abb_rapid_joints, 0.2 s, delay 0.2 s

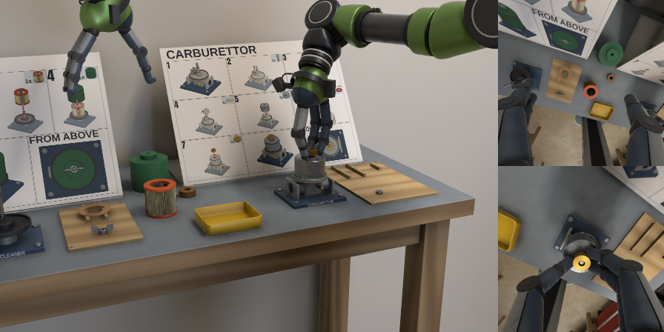R joints -7 17 73 39 -100 79, 541 -93 100, 0 0 -100, 38 -93 0, 19, tips 0 -19 146, 12 17 147, -12 17 147. L joints 6 43 54 40 -98 88, 716 221 239, 4 0 -100, 0 -100 0, 126, tips 0 75 145, 12 -74 147, -12 -74 147. Torso joints 826. Base. Camera -308 627 423, 79 -54 -31, -57 -82 -1
T_ROB_R: MoveAbsJ [-7.3,16.9,73.4,39.0,-99.7,78.7], vmax, fine, tool0;
T_ROB_R: g_MoveTo 19.0;
T_ROB_R: Set_thumb [0.0,-19.1,145.7];
T_ROB_R: Set_index [11.5,17.1,147.0];
T_ROB_R: Set_middle [-11.5,16.9,146.8];
T_ROB_L: MoveAbsJ [6.4,42.8,54.4,40.4,-97.8,88.2], vmax, fine, tool0;
T_ROB_L: g_MoveTo 126.1;
T_ROB_L: Set_thumb [0.0,75.2,145.4];
T_ROB_L: Set_index [11.5,-74.1,146.5];
T_ROB_L: Set_middle [-11.5,-74.1,146.5];
Set_torso [826.1];
Set_base [0.0,0.0,0.0];

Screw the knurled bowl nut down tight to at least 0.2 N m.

T_ROB_R: g_MoveTo 0.4;
T_ROB_R: Set_thumb [0.0,8.4,130.9];
T_ROB_R: Set_index [11.5,-4.5,137.4];
T_ROB_R: Set_middle [-11.5,-4.2,137.3];
Set_base [-0.2,0.0,0.0];
